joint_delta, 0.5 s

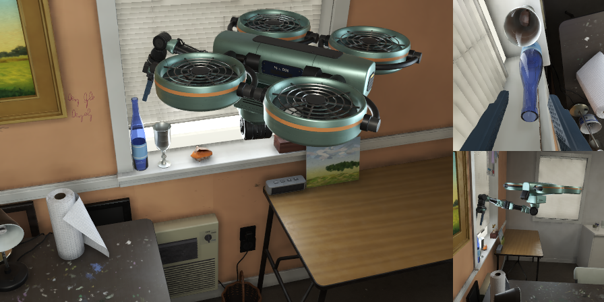R joints 50 96 -73 61 92 -90 -14, 628 -148 356, 29 14 -95, -44 90 0, 52. Torso joints 762. Camera -550 1300 1275, 41 -74 -54, -87 -49 1

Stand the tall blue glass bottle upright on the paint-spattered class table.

R498481518504502549467500
